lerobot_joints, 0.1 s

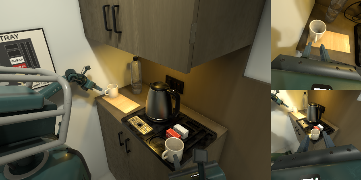R joints 87 89 -56 129 125 -44 -33, 394 -202 239, 55 77 -33, 83 -46 30, 46. L joints 126 107 -102 111 -103 70 14, 416 555 112, 71 13 -69, 17 -99 -1, 29. Torso joints 249. Base. Camera 125 -399 629, 45 75 -49, 84 -53 -5
{"right_j1.pos": 86.7, "right_j2.pos": 89.3, "right_j3.pos": -56.2, "right_j4.pos": 129.2, "right_j5.pos": 124.8, "right_j6.pos": -43.8, "right_j7.pos": -32.7, "right_grip.pos": 42, "left_j1.pos": 126.0, "left_j2.pos": 106.8, "left_j3.pos": -101.7, "left_j4.pos": 111.0, "left_j5.pos": -102.9, "left_j6.pos": 69.8, "left_j7.pos": 13.7, "left_grip.pos": 27, "t1.pos": 248.8, "forward.pos": 0.0, "left.pos": 0.0, "turn_left.pos": 0.0}

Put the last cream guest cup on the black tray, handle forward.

{"right_j1.pos": 86.9, "right_j2.pos": 89.1, "right_j3.pos": -56.0, "right_j4.pos": 129.0, "right_j5.pos": 124.7, "right_j6.pos": -44.2, "right_j7.pos": -32.3, "right_grip.pos": 42, "left_j1.pos": 125.0, "left_j2.pos": 104.9, "left_j3.pos": -105.3, "left_j4.pos": 109.0, "left_j5.pos": -105.0, "left_j6.pos": 65.5, "left_j7.pos": 15.7, "left_grip.pos": 27, "t1.pos": 246.7, "forward.pos": 0.0, "left.pos": 0.0, "turn_left.pos": 0.0}
